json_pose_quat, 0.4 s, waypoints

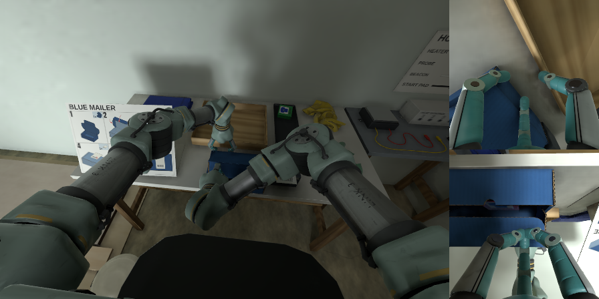R 493 73 127, 84 -2 -54, 28 86 42, 0, tips 0 -5 147, 6 4 146, -5 4 146. L 677 78 70, 21 1 -98, 98 -2 21, 55, tips 0 36 147, 31 -17 147, -31 -17 146. Base. Head 6 48. Camera 105 9 690, 66 7 -75, 11 -99 0
{"right": {"position": [0.493, 0.073, 0.127], "rotation": [0.466, 0.234, 0.845, 0.119], "gripper": 0.000, "thumb": [0.000, -0.005, 0.147], "index": [0.006, 0.004, 0.146], "middle": [-0.005, 0.004, 0.146]}, "left": {"position": [0.677, 0.078, 0.070], "rotation": [0.071, 0.708, 0.698, 0.077], "gripper": 0.055, "thumb": [0.000, 0.036, 0.147], "index": [0.031, -0.017, 0.147], "middle": [-0.031, -0.017, 0.146]}, "base": [0.000, 0.000, 0.000], "head": [0.109, 0.838]}

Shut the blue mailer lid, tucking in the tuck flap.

{"right": {"position": [0.495, 0.073, 0.126], "rotation": [0.471, 0.233, 0.842, 0.121], "gripper": 0.043, "thumb": [0.000, 0.024, 0.124], "index": [-0.028, -0.016, 0.113], "middle": [0.029, -0.017, 0.112]}, "left": {"position": [0.677, 0.078, 0.069], "rotation": [0.070, 0.709, 0.697, 0.077], "gripper": 0.056, "index": [0.032, -0.017, 0.147], "middle": [-0.032, -0.021, 0.147]}, "head": [0.107, 0.838]}
